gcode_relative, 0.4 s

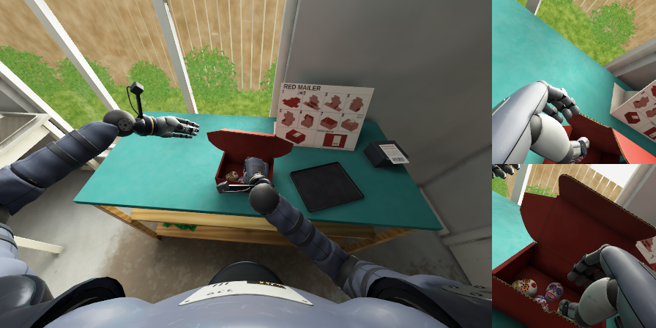R 466 -3 940, 35 17 -92, 94 -9 34, 30, tips 16 24 124, 21 70 125, 4 69 125, -12 69 122, -28 72 109. L 596 189 1045, 7 -93 -37, -84 -25 48, 37, tips 15 -22 124, 21 -73 125, 4 -74 125, -13 -74 122, -27 -76 109. Base. Head 0 53. Camera 124 2 1449, 61 0 -80, 0 -100 0

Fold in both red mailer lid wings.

T1 G91 G1 X2.7 Y-98.6 Z28.7 A22.4 B2.7 C-2.1 S31.0
T2 G91 G1 X22.3 Y20.3 Z-15.4 A6.2 B-20.7 C-12.1 S28.0
T2 M100 (thumb) -0.5 1.6 -0.1
T2 M100 (index) 0.0 2.3 0.9
T2 M100 (middle) 0.0 3.5 0.5
T2 M100 (ring) 0.0 3.1 0.0
T2 M100 (little) 0.0 3.1 0.0
